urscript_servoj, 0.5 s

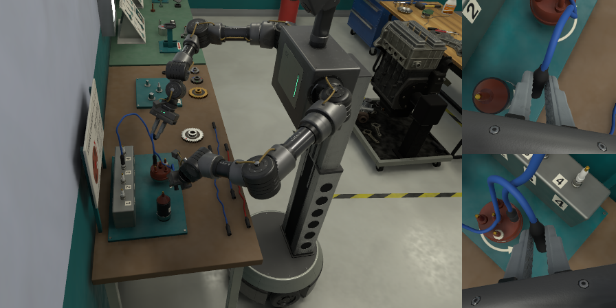R joints 84 25 -106 91 -39 -21 -88, 647 -95 204, 47 33 -82, 77 -60 20, 16. L joints 75 39 -98 91 -39 -2 -119, 585 160 161, 23 -52 -82, -96 -26 -10, 16. Torso joints 893. Base. Camera 694 1225 1251, -21 -72 -66, -97 21 8
servoj([1.4732, 0.4404, -1.8482, 1.5800, -0.6891, -0.3671, -1.5327]) # right
rq_move(218) # right
servoj([1.3053, 0.6762, -1.7153, 1.5922, -0.6802, -0.0315, -2.0786]) # left
rq_move(218) # left
set_torso([0.893])
set_base([0.000, 0.000, 0.0000])

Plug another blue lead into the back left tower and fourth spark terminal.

servoj([1.2822, 0.4616, -1.7410, 1.3938, -0.1669, -0.4203, -1.6325]) # right
rq_move(255) # right
servoj([1.1056, 0.5825, -1.5748, 1.4783, -0.2983, 0.0244, -2.0513]) # left
rq_move(255) # left
set_base([0.000, 0.000, -0.0001])
